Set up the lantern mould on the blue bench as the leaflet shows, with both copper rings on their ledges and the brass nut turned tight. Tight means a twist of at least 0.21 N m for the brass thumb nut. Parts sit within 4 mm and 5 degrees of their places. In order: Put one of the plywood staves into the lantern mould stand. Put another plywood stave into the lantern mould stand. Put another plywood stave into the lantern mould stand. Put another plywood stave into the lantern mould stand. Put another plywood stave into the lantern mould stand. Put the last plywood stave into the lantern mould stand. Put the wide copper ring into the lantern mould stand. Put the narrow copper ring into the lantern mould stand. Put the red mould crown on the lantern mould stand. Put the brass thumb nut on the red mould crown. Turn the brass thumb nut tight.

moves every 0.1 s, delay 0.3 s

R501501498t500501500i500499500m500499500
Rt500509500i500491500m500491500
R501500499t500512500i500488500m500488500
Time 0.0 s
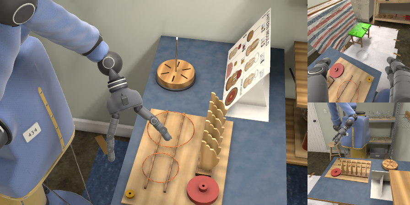C545 R488767470533567433406517471152t500408677i515590678m485590678e423631459

Rt500511500i500489500m500489500
R500500499t500509499i500490499m500490499
Rt500507500i500489500m500489500
Rt500506500i500489500m500489500
Rt500506500i500489500m500489500
Rt500507500i500489500m500489500
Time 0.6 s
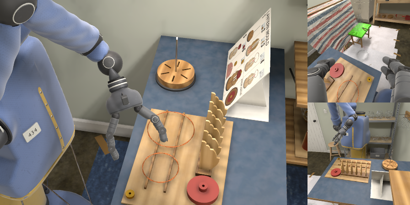C545 R488766470533566433406518471132t500422677i515576679m485576679e423631459

Rt500507500i500489500m500489500
Rt500508500i500489500m500489500
Rt500508500i500489500m500489500
Rt500509500i500488500m500488500
Rt500509500i500488500m500488500
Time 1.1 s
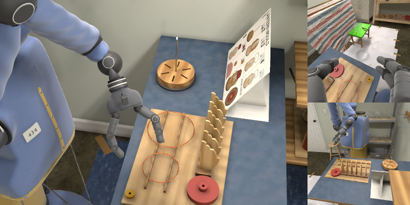C545 R488766470533566433406518471104t500432677i515559678m485559678e423631459

Rt500509500i500488500m500488500
Rt500509500i500488500m500488500
Rt500511500i500488500m500488500
Rt500511500i500487500m500487500
Rt500512500i500487500m500487500
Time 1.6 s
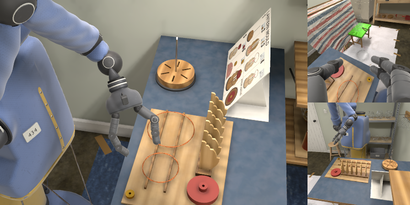C545 R488766470533566433406518471075t500445677i515542678m485542678e423631459

Rt500512500i500487500m500487500
Rt500513500i500494500m500494500
Rt500513500i500494500m500494500
Rt500513500i500496500m500496500
Rt500506499i500498499m500498499
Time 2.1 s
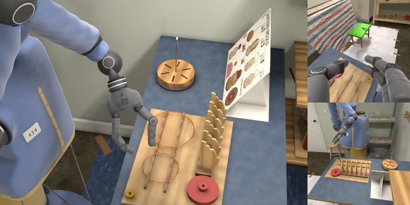C545 R488766470533566433406518471040t500461677i515524679m485524679e423631459

Rt500508497i500492497m500492497
Rt500505500i500499500m500499500
Rt500507498i500495499m500495499
Rt500513495i500491497m500491497
Rt500500501i500502501m500502501
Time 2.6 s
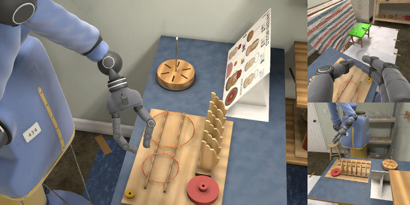C545 R488766470533566433406518471018t500477676i515517678m485517678e423631459

Rt500497502
hold
hold
Ri500501500m500501500
hold
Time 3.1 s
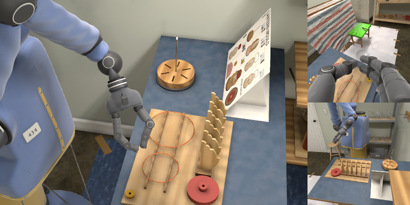C545 R488766470533566433406518471008t500484675i515514677m485514677e423631459

R501501497
hold
R501502497
hold
hold
R501500499
